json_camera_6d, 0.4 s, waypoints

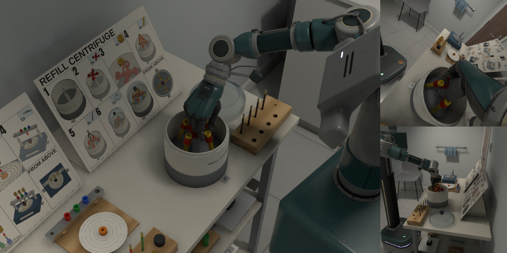R 42 16 1373, 1 73 69, -60 55 -58, 11, tips 15 29 124, 16 64 126, 6 44 68, -10 41 61, -22 41 55. Base. Camera 1169, 1 -68 -74
{"arm": {"position": [0.042, 0.016, 1.373], "rotation": [0.801, 0.402, -0.444, -0.599, 0.555, -0.578], "gripper": 0.011, "thumb": [0.015, 0.029, 0.124], "index": [0.016, 0.064, 0.126], "middle": [0.006, 0.044, 0.068], "ring": [-0.010, 0.041, 0.061], "little": [-0.022, 0.041, 0.055]}, "base": [0.000, 0.000, 0.000]}

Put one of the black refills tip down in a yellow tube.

{"arm": {"position": [0.039, 0.007, 1.368], "rotation": [0.801, 0.403, -0.444, -0.599, 0.554, -0.578], "gripper": 0.013, "thumb": [0.015, 0.028, 0.124], "index": [0.015, 0.066, 0.125], "middle": [0.006, 0.044, 0.071], "ring": [-0.010, 0.041, 0.063], "little": [-0.022, 0.040, 0.058]}, "base": [0.000, 0.000, 0.000]}
